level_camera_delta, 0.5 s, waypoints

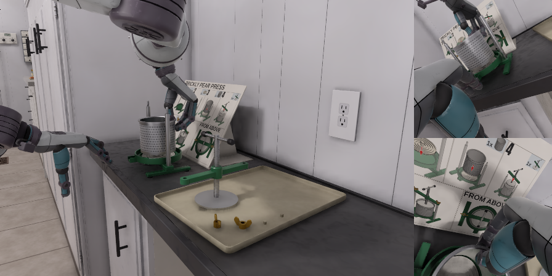R -104 199 1023, -24 97 -5, 95 24 22, 0, tips 21 49 153, 29 66 154, 6 65 154. L -334 301 824, 23 93 30, -56 38 -74, 119, tips 21 14 152, 30 -130 154, 6 -130 154. Camera 338, 0 23 97, 100 0 0

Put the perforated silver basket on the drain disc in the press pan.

R500505499501500500500t503526489i500483493m500492496 L500500500t500500500i500500500m500500500
